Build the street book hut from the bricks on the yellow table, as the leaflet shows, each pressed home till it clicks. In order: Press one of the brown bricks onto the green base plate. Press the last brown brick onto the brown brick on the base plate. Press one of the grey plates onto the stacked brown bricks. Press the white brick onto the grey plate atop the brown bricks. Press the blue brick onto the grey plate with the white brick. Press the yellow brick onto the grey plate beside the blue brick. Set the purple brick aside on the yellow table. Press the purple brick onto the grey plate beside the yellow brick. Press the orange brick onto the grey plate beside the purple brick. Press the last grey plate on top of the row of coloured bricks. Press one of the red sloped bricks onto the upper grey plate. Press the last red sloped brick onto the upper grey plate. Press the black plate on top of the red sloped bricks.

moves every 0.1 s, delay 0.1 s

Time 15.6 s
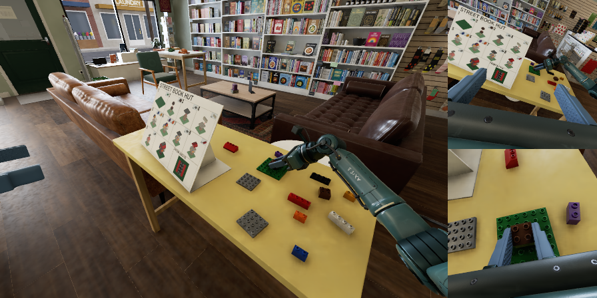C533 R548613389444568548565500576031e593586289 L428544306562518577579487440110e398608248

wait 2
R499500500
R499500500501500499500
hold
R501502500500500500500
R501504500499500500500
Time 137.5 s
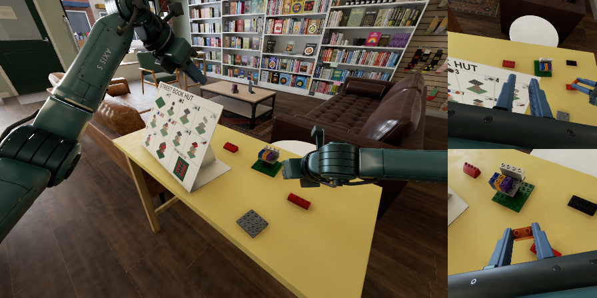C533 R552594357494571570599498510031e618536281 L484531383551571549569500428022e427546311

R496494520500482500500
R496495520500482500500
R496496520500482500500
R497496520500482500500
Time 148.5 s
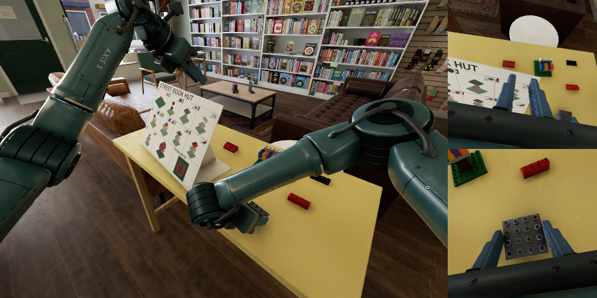C533 R523606333554570547566499425063e560536309 L484531383551571549569500428022e427546311

R507470536496495504500e520480494
R510475541497495503500e519484494
R513479543498494502500e517490495
R516485545500494500500e514495496
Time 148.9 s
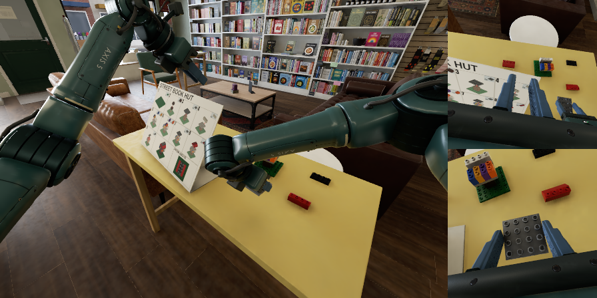C533 R527593349547575547571499430063e569527306 L484531383551571549569500428022e427546311

R518491546502493499500e509499498
R517495548504493497500
R514498547505493497500
R511505540504494497500
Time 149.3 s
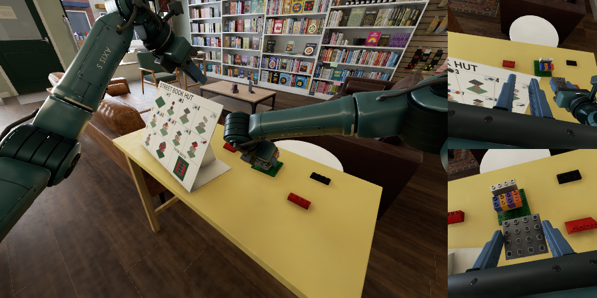C533 R535589370544572553578498437063e573526305 L484531383551571549569500428022e427546311

R508510532503496498500
R504511520502498499500
R501510508
R499506502501499500500
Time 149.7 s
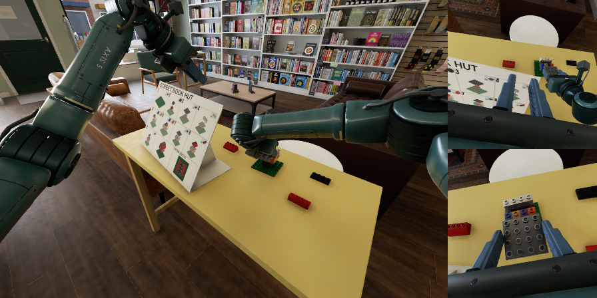C533 R538593382543569558581498441063e572531307 L484531383551571549569500428022e427546311

hold
R500501499
hold
R501500501
R506501508
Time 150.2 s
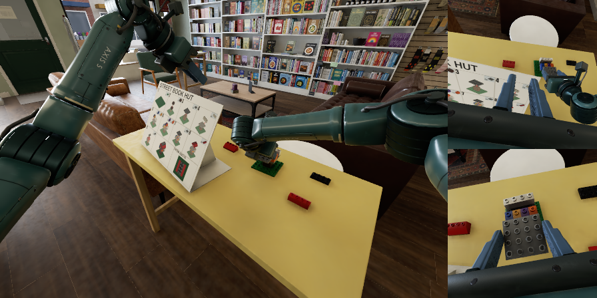C533 R538594382543569559581499442063e572532307 L484531383551571549569500428022e427546311

R512502516
R516502522
R517501524
R513501518
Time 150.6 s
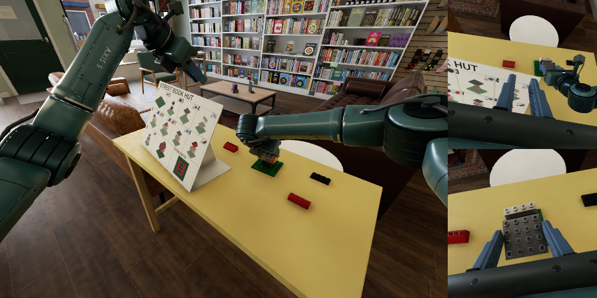C533 R542594388543569558581498442063e572534307 L484531383551571549569500428022e427546311

R507502510
R503502504
R500503501
R500503500
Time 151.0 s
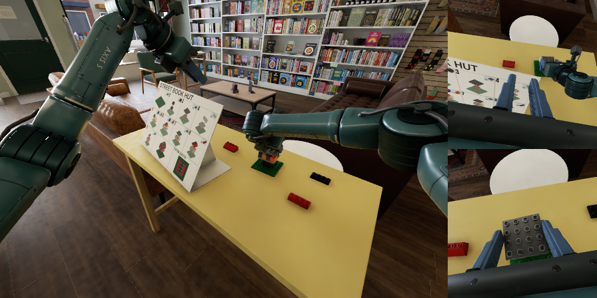C533 R546595393543569559581499442063e571536308 L484531383551571549569500428022e427546311

R500503500
hold
hold
R500510499498500501500
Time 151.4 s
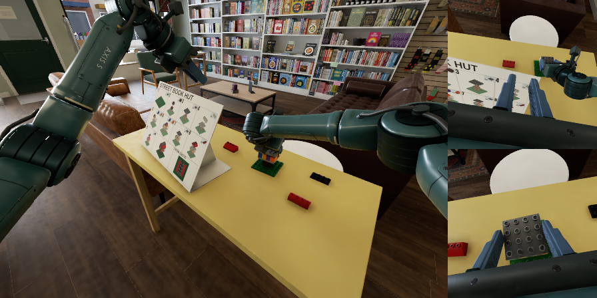C533 R546596394543569559581499442063e571536308 L484531383551571549569500428022e427546311

R500518499496500501500
R500525499495500501500
R500530498495500502500
R500527498
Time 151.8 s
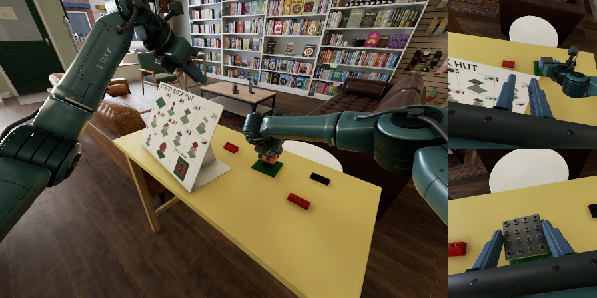C533 R547597394543569558581498442064e571538309 L484531383551571549569500428022e428546312

R500526498495499502500
hold
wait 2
R500513499498500501500
R500503500500500500500
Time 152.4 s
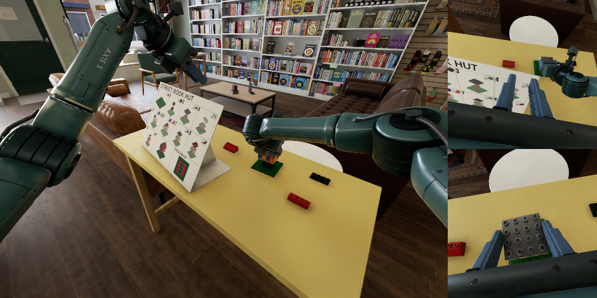C533 R547598395543569558581498442063e571538309 L484531383551571549569500428022e428546312

R500500500
Re499497500
hold
hold
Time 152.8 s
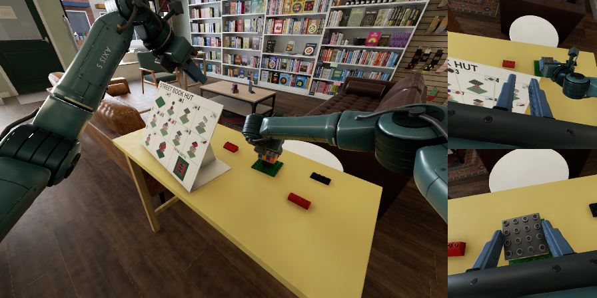C533 R546598394543569558581498442063e571537308 L484531383551571549569500428022e427546311

R500500500501500500514
hold
hold
hold
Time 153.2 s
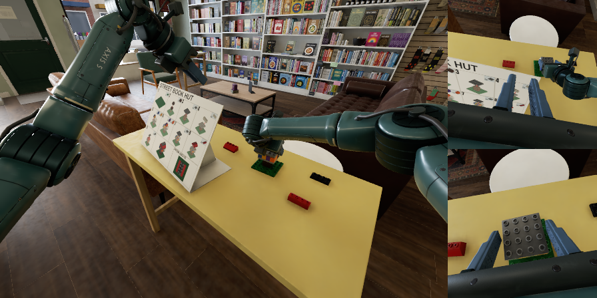C533 R546598394543568559581499442077e571537308 L484531383551571549569500428022e427546311

R500499500
R500494500
R500489500
R500488500500499499500
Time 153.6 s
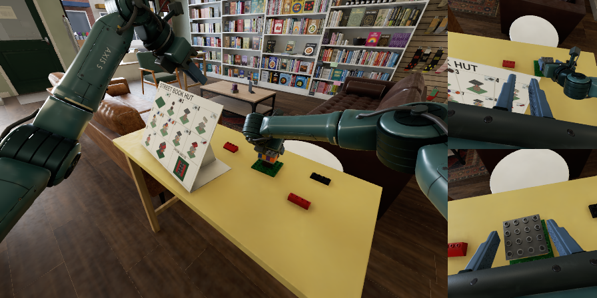C533 R546596394543568559581499442077e571536308 L484531383551571549569500428022e427546311

R500490500500499498500
R499494500
R499499500500500499500
hold
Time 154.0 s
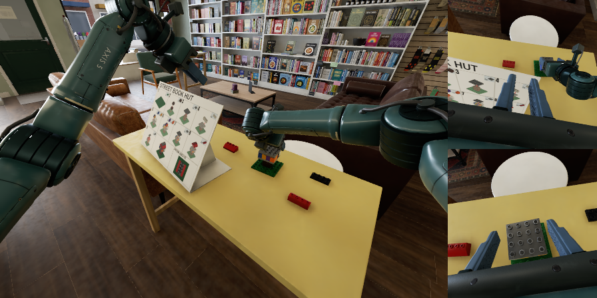C533 R546592394544568559582497443077e571534307 L484531383551571549569500428022e427546311

hold
R500500500500500500460
R500500499500500500460
R500500500500500500460
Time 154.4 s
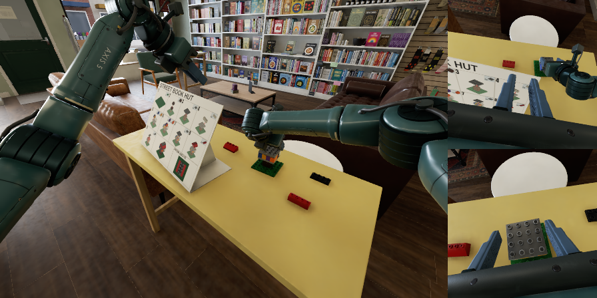C533 R546592394544568559582497443066e571534308 L484531383551571549569500428022e427546311

R500500500500500500460
R500501500500500500460
R500500500500500500460
R500500500500500500465
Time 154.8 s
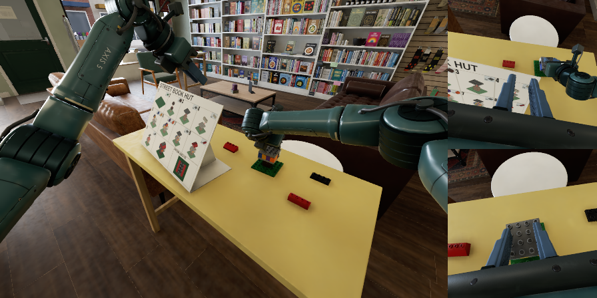C533 R546592393544567559582497443030e571534308 L484531383551571549569500428022e427546311

hold
hold
hold
hold
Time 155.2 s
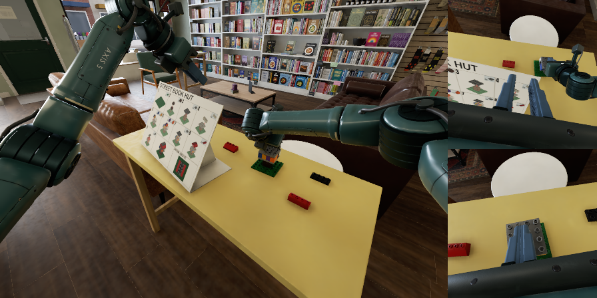C533 R546592393544567559582497443000e571534307 L484531383551571549569500428022e427546311

R500503500
R500505500
R500506500
R500507500
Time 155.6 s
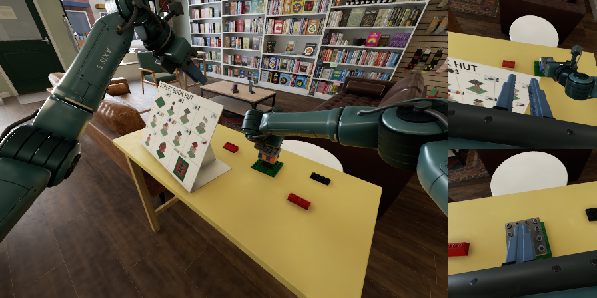C533 R546594393544567559582497443000e571535308 L484531383551571549569500428022e427546311

R500517500
R500526500
R501527498
R501525499
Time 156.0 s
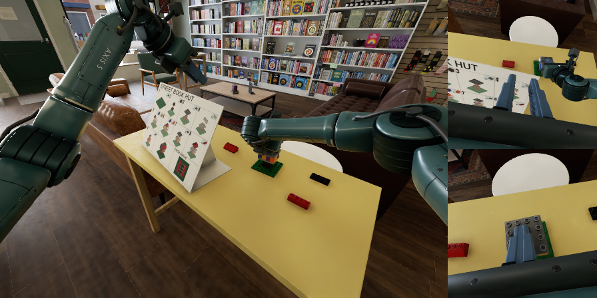C533 R546596395545565562582498442000e570537309 L484531383551571549569501428022e428547312

R501513499
R501500499
R501494499
R501491500
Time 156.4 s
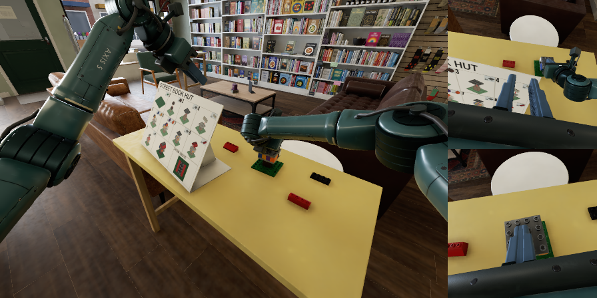C533 R546595393544567560582497443000e570536308 L484532383551571549569500428022e427546311

R500493500
hold
hold
hold
R500500500500500500540
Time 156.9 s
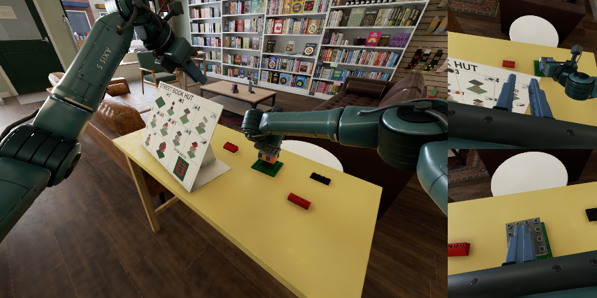C533 R546593394544567559582497443000e571535308 L484531383551571549569500428022e427546311

R500500500500500500540
R500500500500500500540
R500500500500500500540
R500500500500500500540
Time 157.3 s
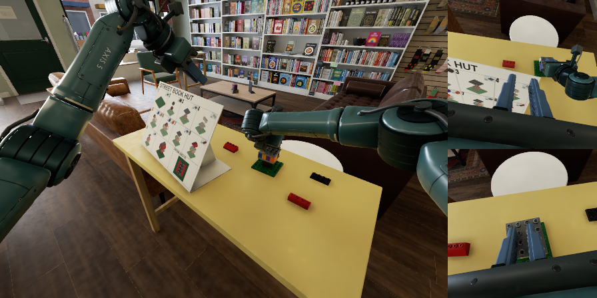C533 R546593394544567559582497443021e571535308 L484531383551571549569500428022e427546311

R500500500500500500540
R500500500500500500540
R500500500500500500538
hold
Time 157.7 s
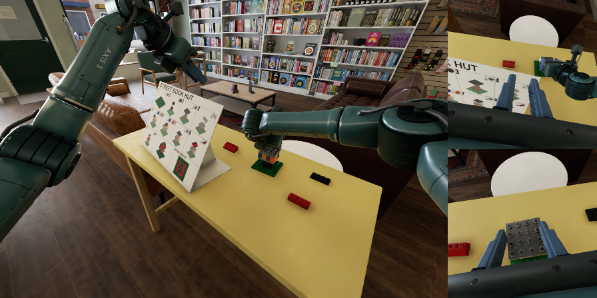C533 R546593394544567559582497443057e571535308 L484531383551571549569500428022e427546311

hold
hold
hold
R501497499
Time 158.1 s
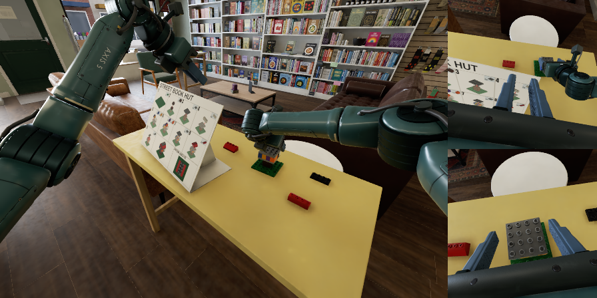C533 R546593394544567559582497443082e571535308 L484531383551571549569500428022e427546311

R501490498
R505486490499499501500e512485495
R511488475498498502500
R517494464498497502500
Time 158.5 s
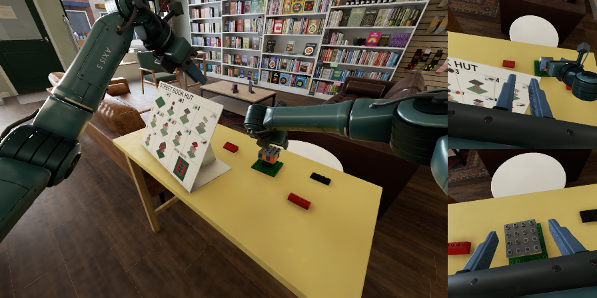C533 R548589390543568559582497444082e574531306 L484531383551571549569500428022e427546311

R520504458498496502500
R521511456498497502500
R521515456498500501500
R518517456499504500500e523499487
